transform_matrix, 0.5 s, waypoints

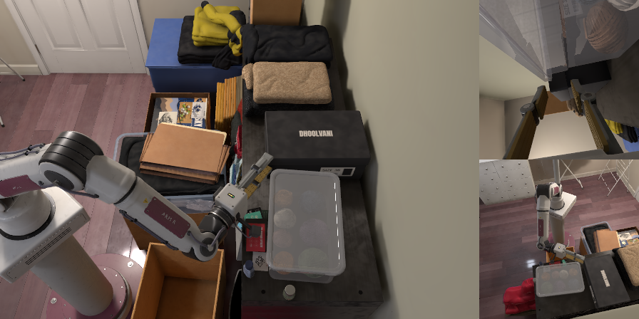R 520 -495 1070, 100 9 0, 0 0 -100, 42. Camera 15 -852 1958, 44 39 -81, 66 -75 0
matrix: 0.094 0.005 0.996 0.520 -0.996 -0.003 0.094 -0.495 0.003 -1.000 0.005 1.070; gripper: 0.042

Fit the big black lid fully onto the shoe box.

matrix: -0.161 -0.081 0.984 0.510 -0.986 -0.029 -0.163 -0.501 0.041 -0.996 -0.075 1.130; gripper: 0.026
